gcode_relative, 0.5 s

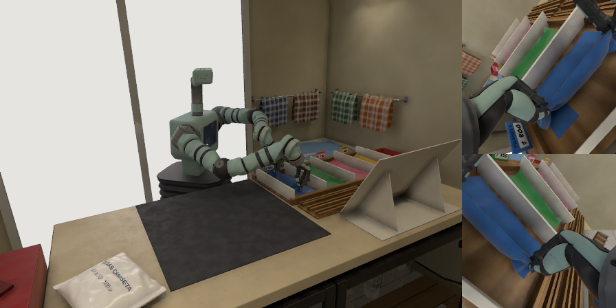R 614 -272 41, -9 -9 -99, 70 70 -13, 0, tips 12 29 105, 18 39 104, 3 36 104. L 487 -145 45, -12 -9 -99, -78 -60 14, 0, tips 13 -28 104, 18 -38 104, 3 -36 105. Base. Camera 753 -1522 589, -32 90 -31, 94 32 -5

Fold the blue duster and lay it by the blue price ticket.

T1 G91 G1 X-4.9 Y-5.7 Z0.3 A0.0 B0.0 C0.0 S0.6
T2 G91 G1 X-11.6 Y-9.8 Z5.0 A-0.8 B0.8 C0.0 S0.1
